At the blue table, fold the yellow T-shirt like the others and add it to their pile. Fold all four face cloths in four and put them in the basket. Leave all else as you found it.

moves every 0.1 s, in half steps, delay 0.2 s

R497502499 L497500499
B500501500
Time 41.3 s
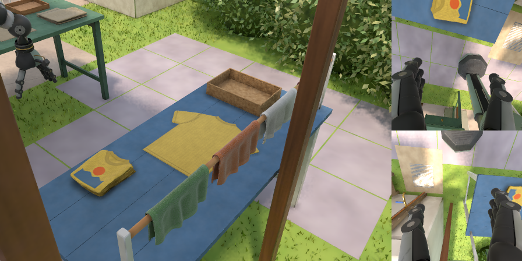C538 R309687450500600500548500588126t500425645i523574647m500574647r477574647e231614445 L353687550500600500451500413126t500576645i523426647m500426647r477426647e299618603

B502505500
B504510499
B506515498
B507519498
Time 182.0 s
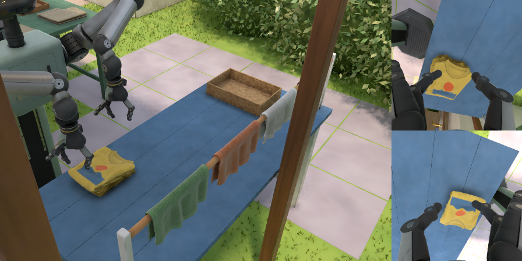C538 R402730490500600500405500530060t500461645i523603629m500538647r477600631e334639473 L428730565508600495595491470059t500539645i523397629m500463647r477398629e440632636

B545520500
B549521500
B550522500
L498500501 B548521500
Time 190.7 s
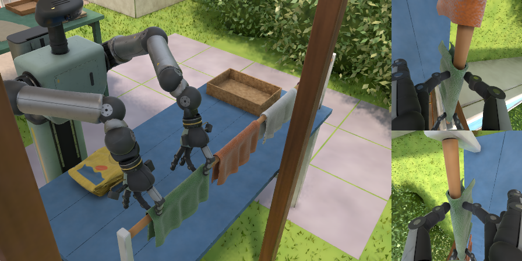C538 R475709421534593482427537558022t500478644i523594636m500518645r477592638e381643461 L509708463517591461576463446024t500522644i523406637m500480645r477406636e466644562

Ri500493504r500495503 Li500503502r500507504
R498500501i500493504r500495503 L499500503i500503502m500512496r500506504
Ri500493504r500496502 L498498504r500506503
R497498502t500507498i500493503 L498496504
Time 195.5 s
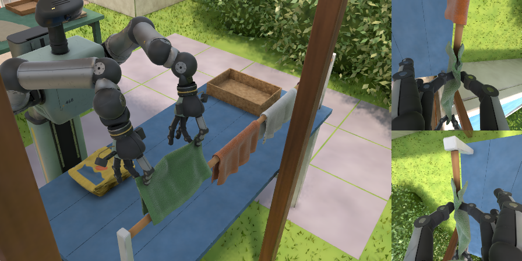C538 R468682426530594486426532559004t500488643i523578645m500509645r477578645e381630472 L502681469515593467576468444003t500512644i523413641m500492645r477423645e453633561

R466480528502500503500e467472508 L465478527504500502500
R463490530502500503500e458476499 L463488530
R462500529502500503500e453480496 L462502529504500502500
R464512529502500503500e456490489 L463514528504500502500
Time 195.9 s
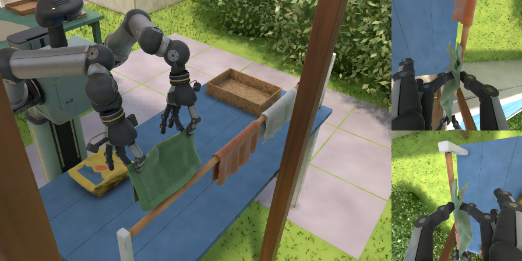C538 R462676431528595487425530559004t500488643i523578645m500509645r477578645e374623474 L495675474514594469577470443003t500512644i523413641m500492645r477423645e451627567

R466520528502500503500e458498485 L465522527504500502500
R468530524502500503500 L468528524504500502500
R471534522502500503500 L470534523504500502500
R478540520502500503500 L473540521504500502500
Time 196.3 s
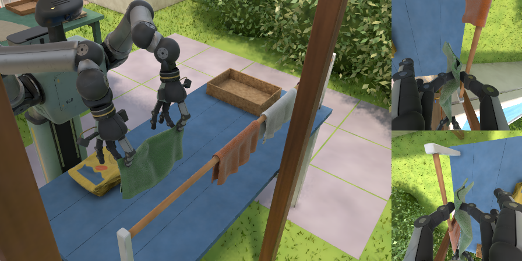C538 R454679437526596488425528560004t500488643i523578645m500509645r477578645e364622470 L487678480513595471577473443003t500512644i523413641m500491645r477423645e455623574

R481542518502500503500 L478542518504500502500
R481544515502500503500 L481544515504500502500
R483544514 L483546514504500502500
R485546513502498503500 L484546511
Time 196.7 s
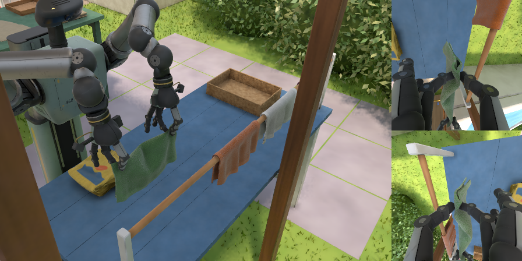C538 R449687441524597490424525560004t500488643i523578645m500509645r477578645e359625466 L482686484512596474578475442003t500512644i523413641m500491645r477423645e460624577

R486546512 L486546512503500501500t500493497
R490546510504500502500 L490546510504500502500
R490548507 L490548510504500502500
R492546506501500502500 L491546508504500502500
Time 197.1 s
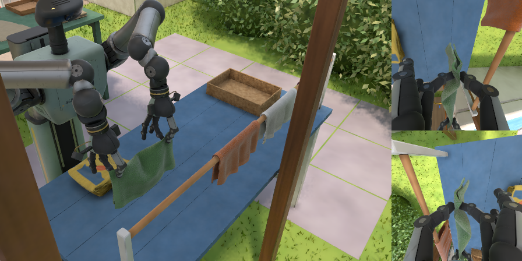C538 R446697443522597491423523560004t500488643i523578645m500509645r477578645e356629461 L479696486511597477578477442003t500512644i523413641m500491645r477423645e464627578

R493542507501500502500 L493542507
R495538506502500503500 L495540506503500501500e505510494
R496538505 L493538505503500501500
R496536505501500502500 L495534503503500501500
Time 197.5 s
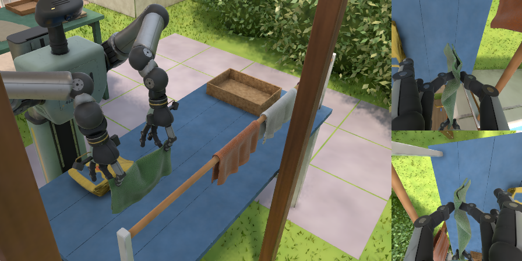C538 R445707444521598493423521560004t500488643i523578645m500509645r477578645e356633458 L478706487509597479578480441003t500512644i523413641m500491645r477423645e467630577

R495530503501500502500 L495532503
R495528503 L496528505501500502500
R498524504 L498524504
R499520503501500502500 L498520504502500499500
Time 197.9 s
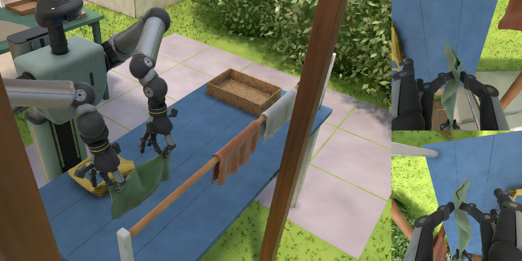C538 R444715445519598494423518561004t500488643i523578645m500509645r477578645e356636456 L477714487509598481578482441003t500512644i523413641m500491645r477423645e468633576

R498518501 L498518504502500499500
R498514501 L499514503
R498510504 L499512503501500502500
R498506504 L498508504
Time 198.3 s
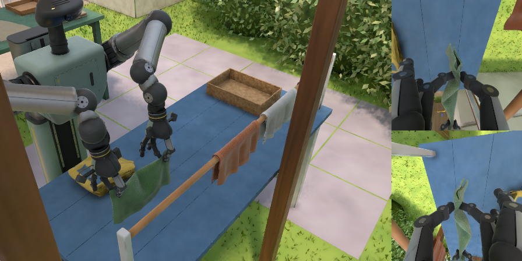C538 R444719445518598495423517561004t500488643i523578645m500509645r477578645e357638455 L477718487509598482578482441003t500512644i523413641m500491645r477423645e469634575

R499504503 L497506502
hold
hold
L499500503
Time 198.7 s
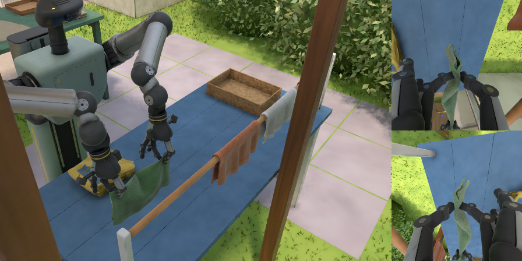C538 R444720445518598495423518561004t500488643i523578645m500509645r477578645e357638455 L477719488508598483578483440003t500512644i523413641m500491645r477423645e469635575

hold
hold
hold
B499503500
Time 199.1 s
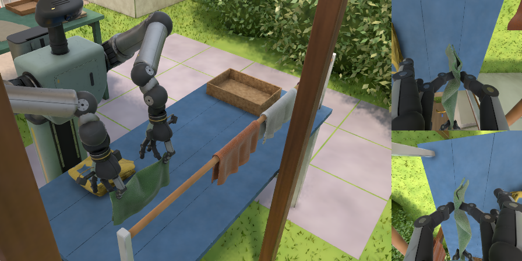C538 R444720445518598495423518561004t500488643i523578645m500509645r477578645e357638454 L477719488508598483578483440003t500512644i523413641m500491645r477423645e470635575

B498509500
B497516500
B496522500
B495528500
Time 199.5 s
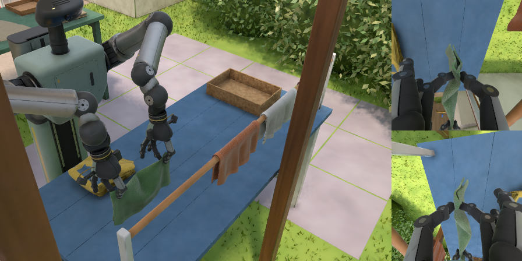C538 R445720447518598495423518561004t500488643i523578645m500509645r477578645e359638458 L478719489508598483578483440003t500512644i523413641m500491645r477423645e471635578

B494534500
B492539500
B491545499
R499500506 B491549499
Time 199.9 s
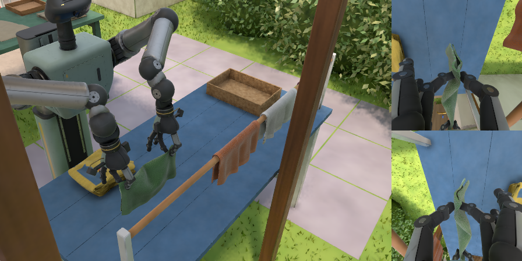C538 R451720459518598495423518561004t500488643i523578645m500509645r477578645e365638471 L484719501508598483578483440003t500512644i523413641m500491645r477423645e478635591

B490554500
B489558500
B488562499
B488564499
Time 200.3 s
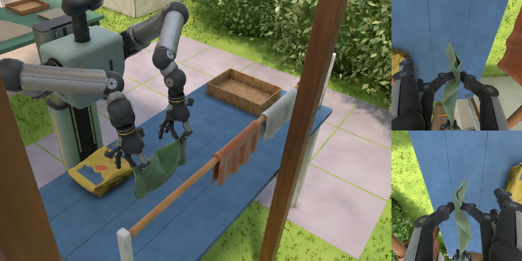C538 R461720479518598495423518561004t500488643i523578645m500509645r477578645e376638492 L494719521508598483578483440003t500512644i523413641m500491645r477423645e489635612

B487567500
B487568500
B487569500
B486572499
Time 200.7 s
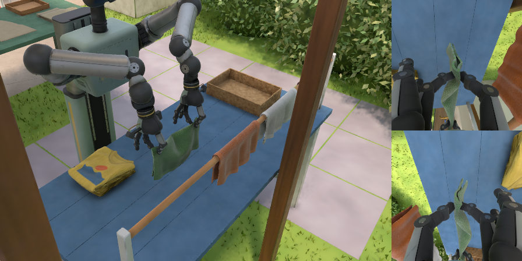C538 R474720505518598495423518561004t500488643i523578645m500509645r477578645e389638518 L507719547508598483578483440003t500512644i523413641m500491645r477423645e502635638

R499500503 B486572499
B487571500
B487569500
B487569499
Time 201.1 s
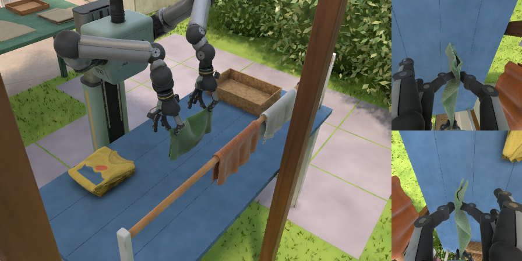C538 R489720533518598495423518561004t500488643i523578645m500509645r477578645e403638546 L522719576508598482578483440003t500512644i523413641m500491645r477423645e516635666

B487567499
B488565500
B488561500
B489558500
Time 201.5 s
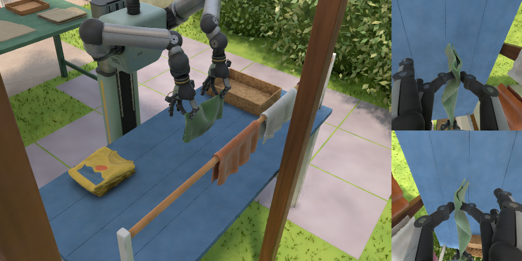C538 R502720560518598495423518561004t500488643i523578645m500509645r477578645e417638573 L535719602508598482578483440003t500512644i523413641m500491645r477423645e530635692

B490552499
B491549500
B492543500
B493538500
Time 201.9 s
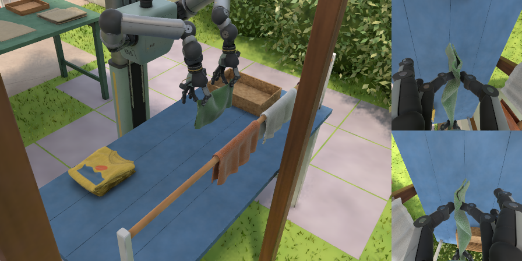C538 R514720582518598495423518561004t500488643i523578645m500509645r477578645e428638594 L547719624508598482578483440003t500512644i523413641m500491645r477423645e541635714

B493533499
B495526500
B496521500
B497514500
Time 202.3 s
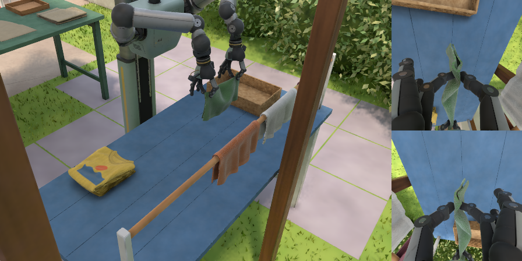C538 R521720596518598494423518561004t500488643i523578645m500509645r477578645e435638607 L554719639508598482578483440003t500512644i523413641m500491645r477423645e548635727

B498508500
hold
hold
hold
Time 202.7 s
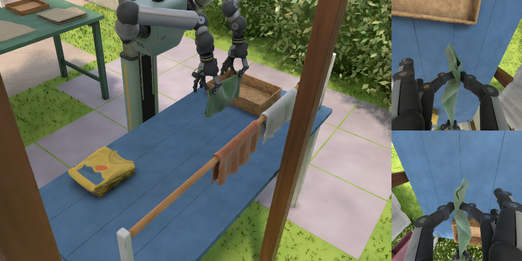C538 R524720601518598495423518561004t500488643i523578645m500509645r477578645e437638611 L557719644508598482578483440003t500512644i523413641m500491645r477423645e550635731

hold
hold
hold
R498502501 L498502501
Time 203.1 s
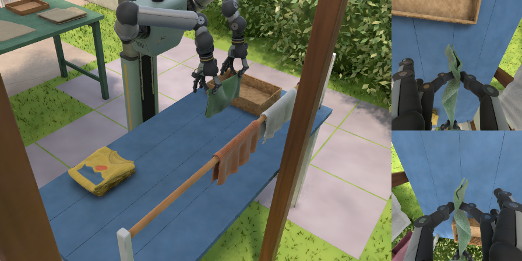C538 R523720601518598495423518561004t500488643i523578645m500509645r477578645e436638611 L556719643508598482578483440003t500512644i523413641m500491645r477423645e550635730

R498504501 L498504501
R498508501 L499508503
R501510502 L501510502
R501514502 L501514502
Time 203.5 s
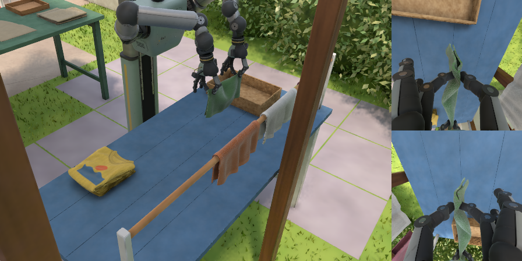C538 R523720601518598495423518561004t500488643i523578645m500509645r477578645e436639611 L556719643508598482578483440003t500512644i523413641m500491645r477423645e550635730

R500516500 L501518502
R498520501501500502500 L501520502
R498524501 L499524503501500502500
R501528502 L499528503
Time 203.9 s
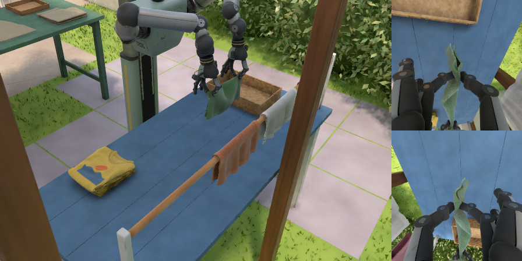C538 R524724600518598495423517561004t500488643i523578645m500509645r477578645e437640610 L557723643508598482578483440003t500512644i523413641m500491645r477423645e551637730

R498532501 L499532503
R497534502 L498534504
R495536503501500502500 L496536505503500501500
R495540506e507530485 L495540506
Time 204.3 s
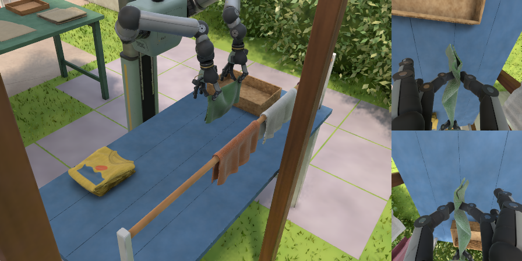C538 R523730600517598495423517561004t500488643i523578645m500509645r477578645e438643608 L557729643507598483578484440003t500512644i523413641m500491645r477423645e553640729

R493542507e503534483 L491544508
R488544508501500502500 L488544511501500502500
R485540510 L485540513
R482540512499500503500 L482540517501500502500
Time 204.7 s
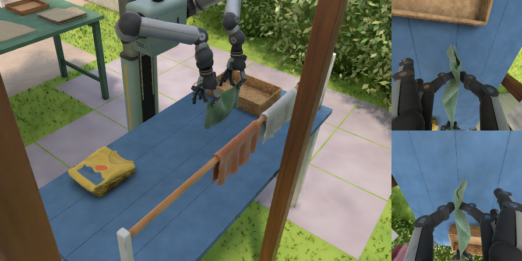C538 R522739601516599496423515562004t500488643i523578645m500509645r477578645e438649605 L556738644507599485578485439003t500512644i523413641m500491646r477423645e555645727

R480540516 L481538518
R478538518501498502500 L479538519
R476536519 L475536520501500502500
R475534520501500502500 L473532521
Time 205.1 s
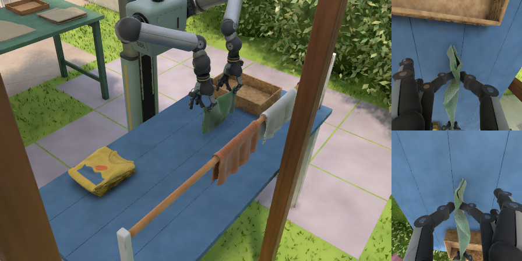C538 R518748604514599497422513561004t500488643i523578645m500509645r477578645e437653603 L552747648506599486578486439003t500512644i523413641m500491646r477423645e557649727

R473532521 L473532521503500501500e502508496
R471532522501500502500 L471532522e499504496
R471530522 L471530522501500502500e503510498
R471530522501500502500 L471528525
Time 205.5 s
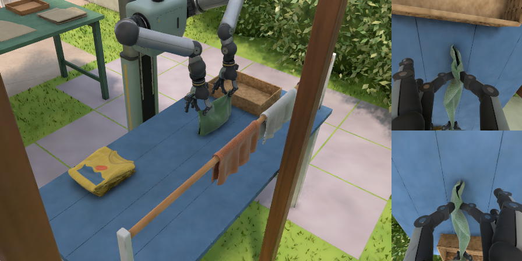C538 R513755608514599497422513561004t500488643i523578645m500509645r477578645e434656601 L547753651505599487578488439003t500512644i523413641m500491646r477423645e558650727

R471528522e485530489 L471528525501498502500
R470528523501498502500 L469528526
R470528523 L470528523503500501500
R470528523501500502500 L470528523
